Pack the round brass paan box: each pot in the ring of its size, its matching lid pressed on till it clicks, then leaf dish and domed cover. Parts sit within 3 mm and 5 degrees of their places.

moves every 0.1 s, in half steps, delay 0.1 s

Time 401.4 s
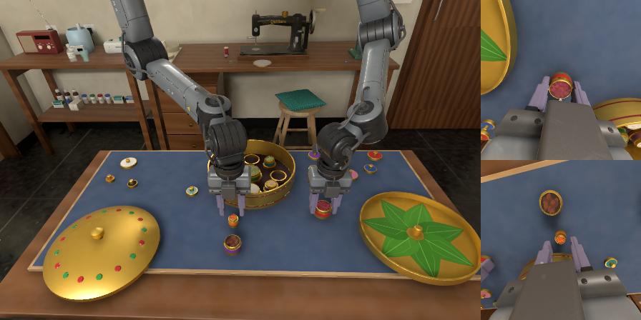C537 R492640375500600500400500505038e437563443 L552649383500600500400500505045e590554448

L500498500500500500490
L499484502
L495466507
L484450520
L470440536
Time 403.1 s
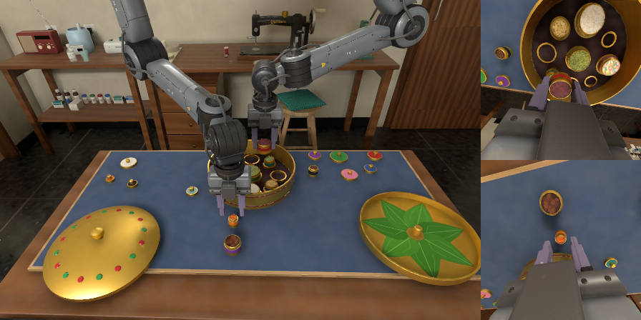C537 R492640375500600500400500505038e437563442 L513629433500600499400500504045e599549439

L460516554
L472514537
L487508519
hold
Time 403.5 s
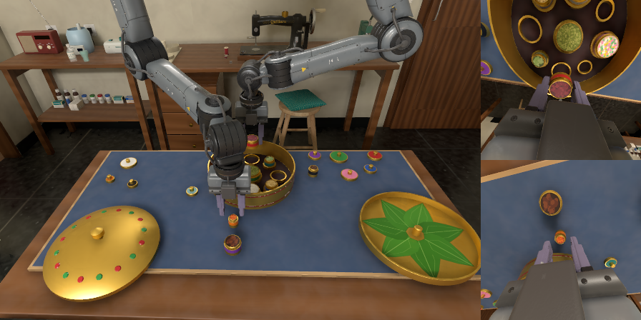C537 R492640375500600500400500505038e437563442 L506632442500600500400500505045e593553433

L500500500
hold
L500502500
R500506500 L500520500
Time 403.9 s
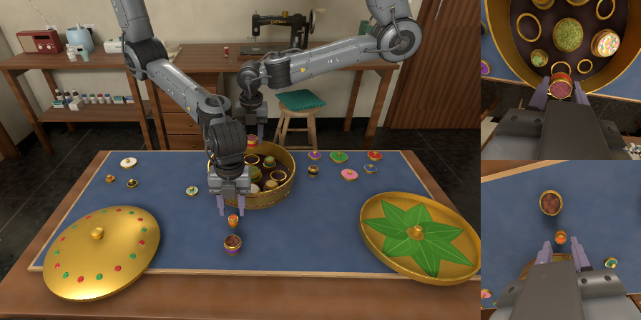C537 R492640375500600500400500505038e437563442 L507632442500600500400500505045e593553433

R500514500 L498540499e484506484
R500518500 L498546499e483508483
R502520501 L501542498
R501522503 L501532503
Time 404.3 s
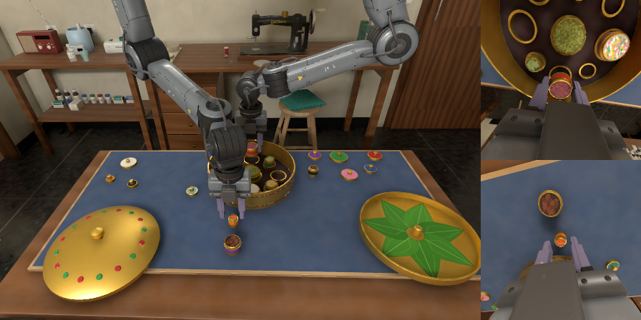C537 R492644375500600500400500505038e439563442 L506641442500600500400500505045e590554430

R500520500 L500524500
R499518497 L499518497
R501514498 L500514500
R502510501 L501514503
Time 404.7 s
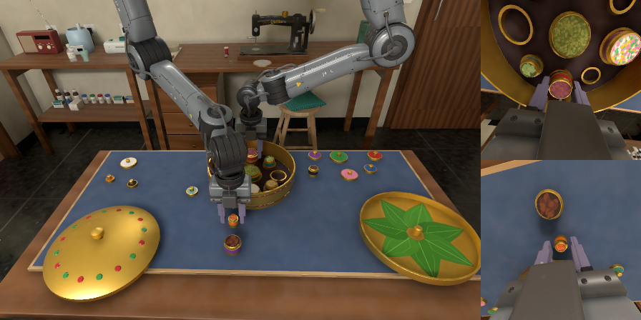C537 R492648375500600500400500505038e440563442 L506646442500600500400500505045e589555430

R500506500 L499514502
R498504499
L500502500
hold
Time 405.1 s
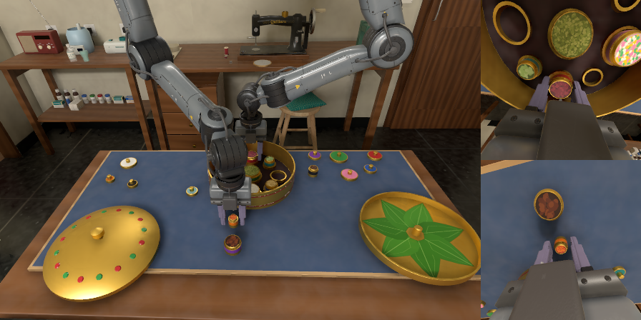C537 R492649375500600500400500505038e441563442 L506648442500600500400500505045e588555430

R500500500500500500462 L500502500500500500510
L500502500500500500508
hold
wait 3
R500498500 L500498500
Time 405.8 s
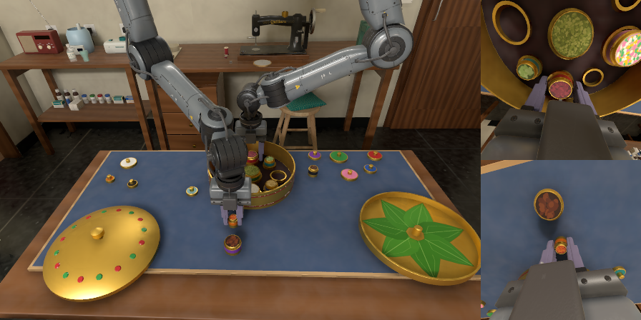C537 R492649375500600500400500505024e441563442 L506648442500600500400500505053e588555430

R500490500 L500482500
R501478503 L503464499
R501462504 L517444495
R499450508 L532430488
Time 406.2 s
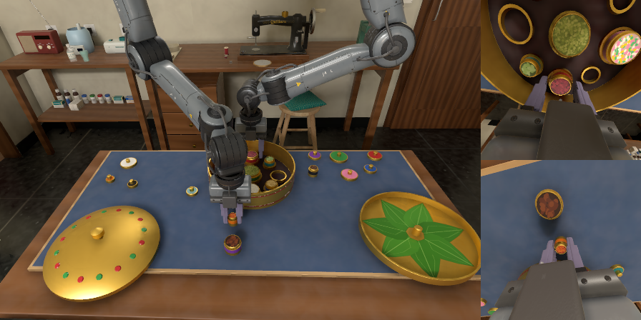C537 R492645375500600500400500505024e439563443 L507642441500600500400500505053e592553431

R499446521 L557436476
R498448535 L581450469500500500489
R498460554 L596470464e580438520
R497472567 L601486461
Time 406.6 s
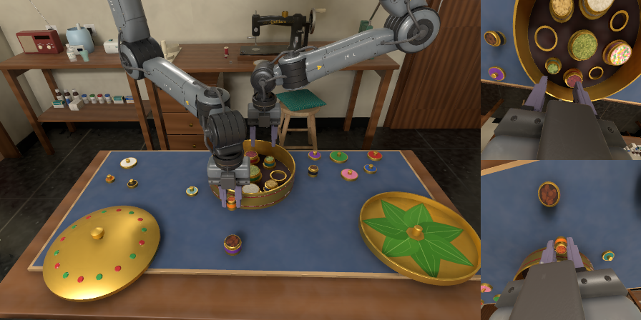C537 R491633381500600499400500505024e430563446 L521629436500600500400500505053e608542435

R493486574 L601504460
R494496576 L598518463
R496502571 L589532464
R496504560 L579542469
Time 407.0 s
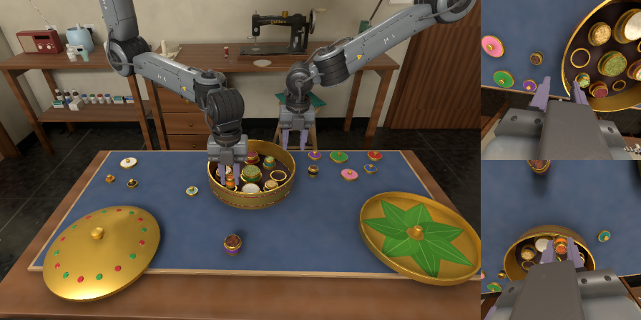C537 R490631398500600500400500505024e420563452 L543631427500600500400500505042e620529436

R495504543 L555542477
R496502530 L532536488
R498500516 L515520495
hold
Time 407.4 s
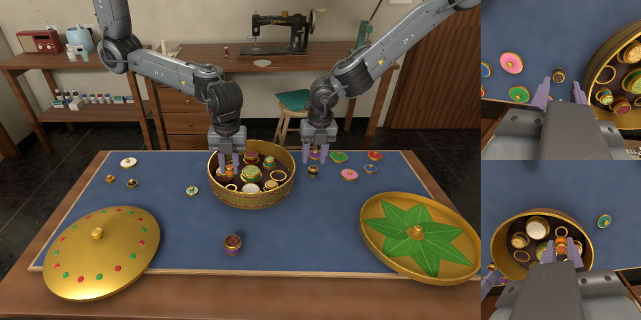C537 R490631407500600500400500505024e417562454 L554640423500600500400500505042e622527435

L501500498
hold
hold
hold
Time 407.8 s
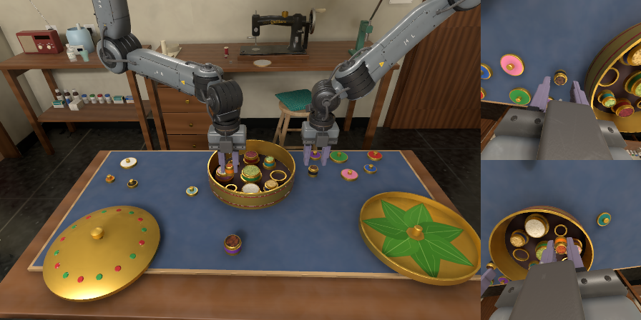C537 R490631407500600500400500505024e417562454 L554640423500600500400500505042e622527435

R500526500 L500508500
R500550500 L500514500
R502550501 L501518503
R502542501 L501522503
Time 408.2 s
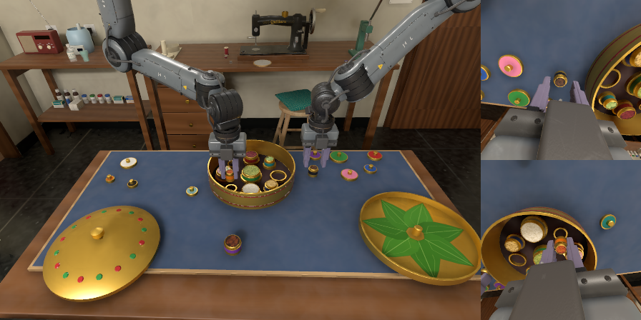C537 R490640407500600500400500505024e421562457 L554643423500600500400500505042e621529435

R501532498 L499522502
R498524499 L500520500e494510494
R500518500 L500516500e494508494
R501514498 L501512498
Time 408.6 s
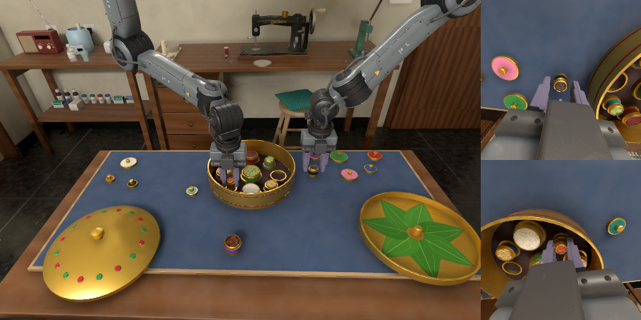C537 R490646407500600500400500505024e424562459 L554647423500600500400500505042e619531434

R500514500 L501510503
R499512502 L500508500
R500508500 L500504500
hold
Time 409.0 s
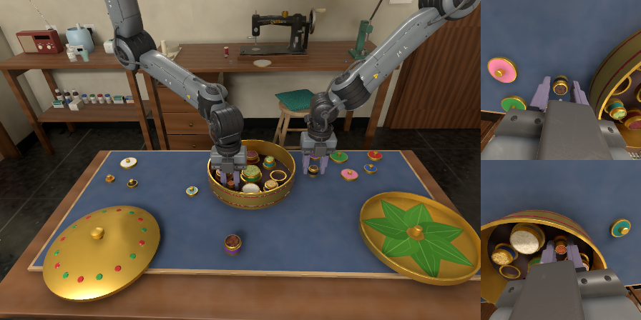C537 R490648407500600500400500505024e425562459 L554649423500600500400500505042e619532434

hold
R500504500500500500510 L500500500500500500460
R500504500500500500508 L500500500500500500460
L500500500500500500460
L500500500500500500462
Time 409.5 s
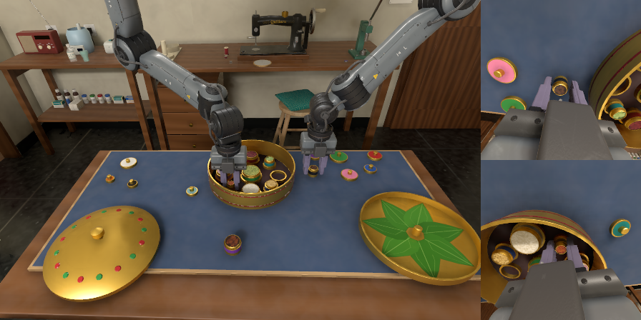C537 R490648407500600500400500505032e425562459 L554649423500600500400500505029e619532435

hold
hold
R500496500 L500496500
R500484500 L500482500
R499470497 L497466501
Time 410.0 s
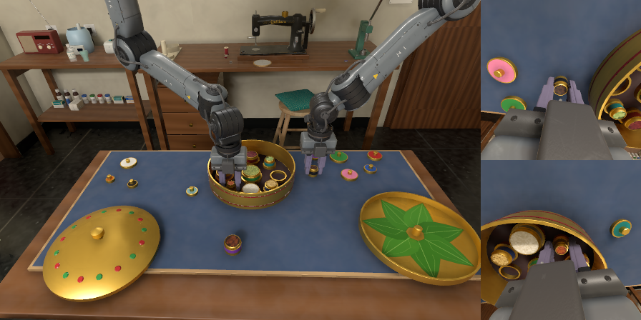C537 R490648407500600500400500505032e425562459 L554648423500600500400500505028e619531435

R499452491 L480446503
R501440485 L457434508
R500446470 L434440513
R500462451500500500522 L416452517
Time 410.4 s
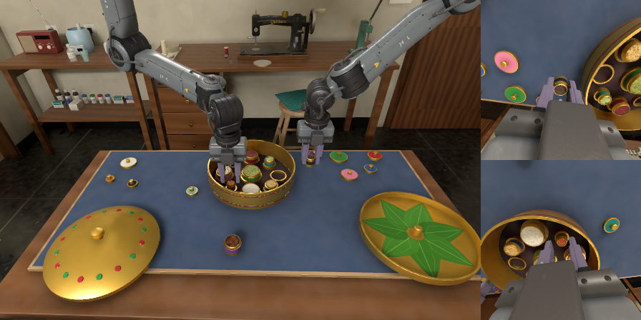C537 R490637404500600500400500505032e421562455 L548636425500600500400500505028e620530435

R503480431 L404464519e451556508
R505496415 L402474520e438564512
R505508408 L400484520e428566517
R503514408 L397492521
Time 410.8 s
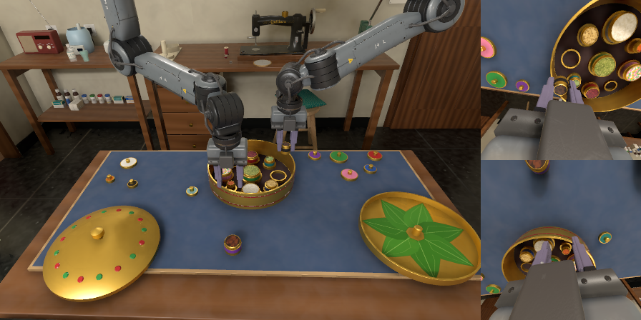C537 R491633388500600500400500505054e429563448 L526628429500600500400500505028e607544438

R502518410 L397498521
R502518410 L400504520
R505518415500500500500 L406510520
R503516425 L416514517
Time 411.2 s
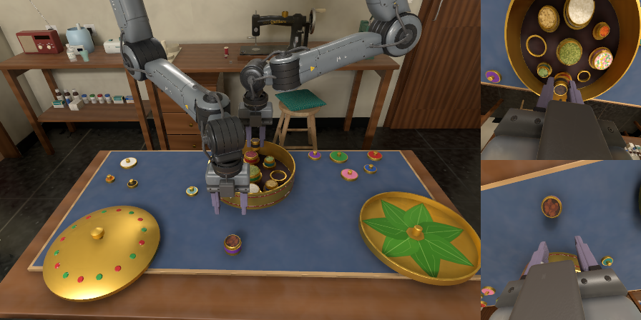C537 R491637368500600500400500505054e441562436 L504629434500600500400500505028e588555438

R502514446 L436516513
R502510465 L459516509
R502504484 L481510506
R502500494
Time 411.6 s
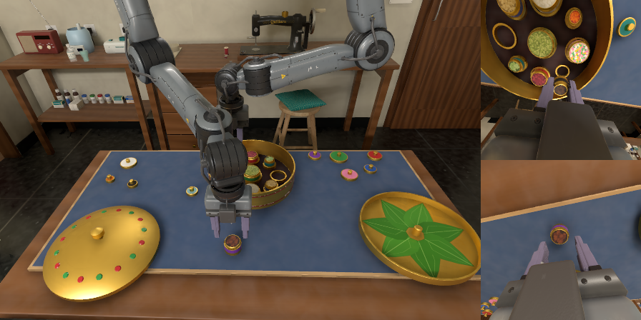C537 R492640357500600500400500505054e445561430 L491632436500600500400500505028e579559436

hold
hold
R500506500 L500522500
R500514500 L500542500
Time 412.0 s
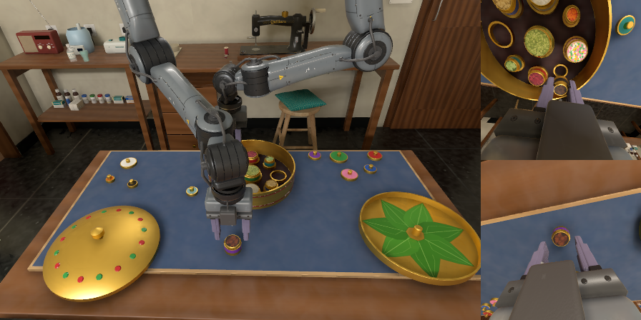C537 R492641357500600500400500505054e446561429 L491634436500600500400500505028e578559435

R501518498 L500544500
R500522500 L500540500e487502476
R500522500 L502532501e488502479
R500520500 L501524498
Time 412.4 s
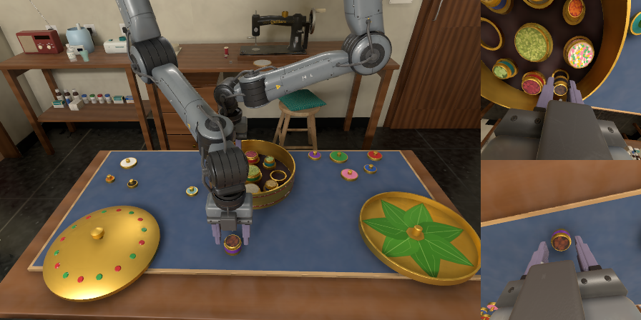C537 R492645356500600500400500505054e447560428 L491643436500600500400500505028e576560429

R500516500 L500518500
R500512500e494500494 L499516502
R500510500e490500492 L499514502
R498508499e493500495 L500512500
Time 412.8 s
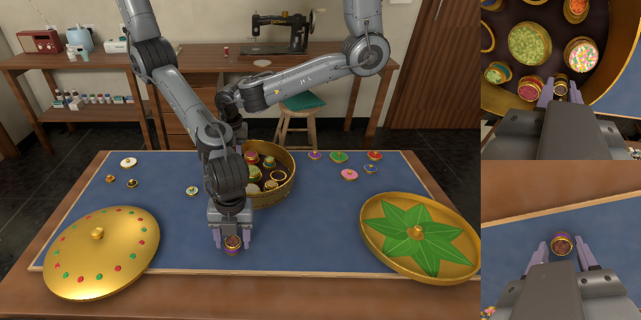C537 R492648356500600500400500505054e446560427 L491647436500600500400500505028e574560428

L500508500
hold
R500500500500500500460 L500500500500500500510
R500500500500500500460 L500500500500500500508
R500500500500500500460
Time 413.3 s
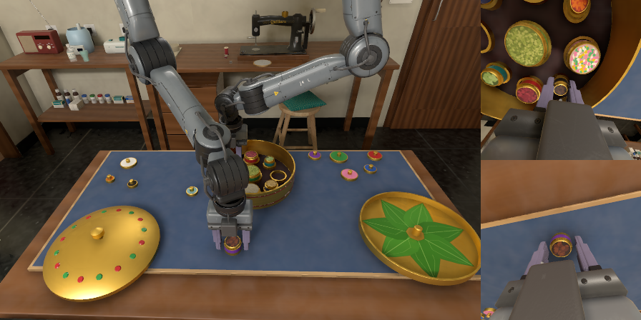C537 R492649356500600500400500505054e446560427 L491648436500600500400500505028e574560428

hold
R500500500500500500460
R500500500500500500490
R500498500500500500490 L501498498
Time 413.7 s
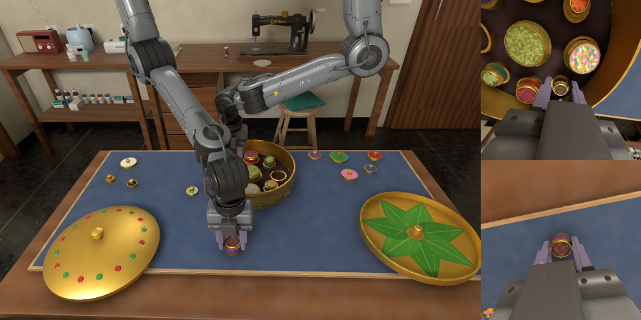C537 R492649356500600500400500505041e446560427 L491648436500600500400500505036e574560428

R501488503500500500490 L501484498
R502476505 L500468500
R507466511 L503454503
R511458523 L512448502
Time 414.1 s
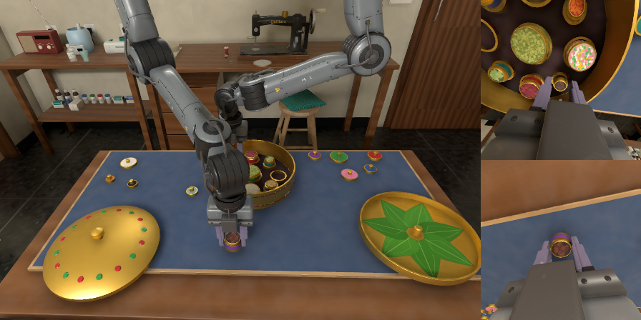C537 R493644358500600500400500505041e445561429 L491641436500600500400500505036e577560430

R522456540 L537454503
R530458553 L564464506501500498492
R536464561 L584476509
R534470565 L594488510
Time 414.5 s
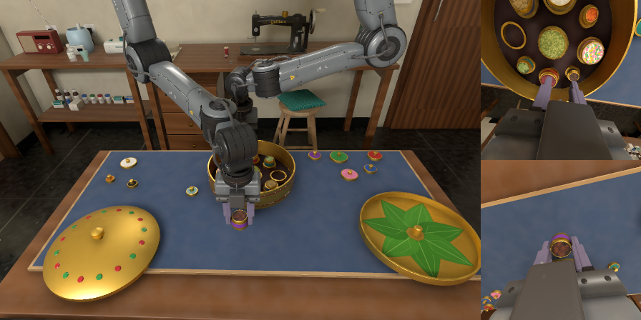C537 R499635369500600500400500505041e441562435 L504633438500600500400500505036e590555434

R534478565 L600496506e582446448
R538482567 L602502506e575440438
R537488568 L602506506500500500500e569436444
R537490570 L600508512
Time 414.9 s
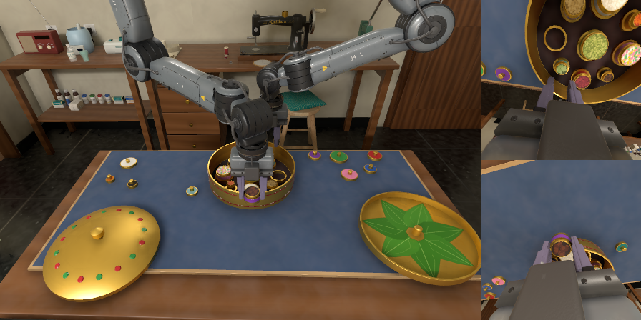C537 R507630384500600500400500505041e438563440 L526633439500600500400500505028e607541421

R538492571 L600510512
R537494568 L601512508
R537498570 L601514508e547442498
R538500571 L599516509e542446506
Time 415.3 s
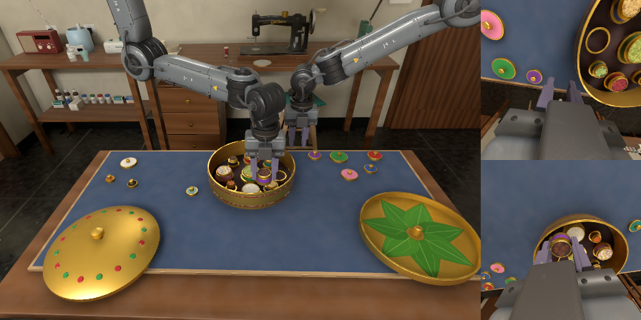C537 R515629400500600500400500505041e437563442 L549635441500600500400500505028e619528418

R537502568 L597518509e539448516
R536504566 L599518509e535450521
R534506561 L593518507e530456523
R529506551 L581516505e524464528
